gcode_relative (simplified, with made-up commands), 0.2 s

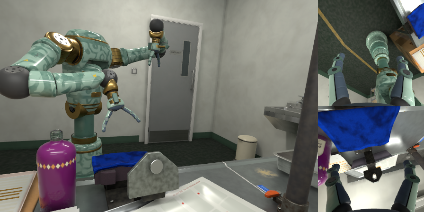R 369 -183 193, 52 -18 -84, 62 75 22, 83, tips 0 -57 92, 0 57 92. L 306 141 410, 0 0 -100, 0 -100 0, 83, tips 0 50 96, 0 -49 97. Camera 718 -652 357, -42 89 -16, 90 44 6

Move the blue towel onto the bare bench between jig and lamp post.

T1 G91 G1 X11.7 Y35.5 Z1.4 A8.8 B6.0 C2.6 S83.2
